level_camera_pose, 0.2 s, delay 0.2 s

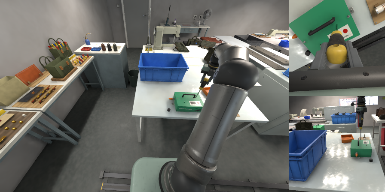R 440 435 559, 0 100 0, 89 0 -46, 31. Base. Camera 704, 0 72 69, 100 0 0
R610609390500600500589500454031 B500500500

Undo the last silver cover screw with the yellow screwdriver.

R620609390501600500516500401022
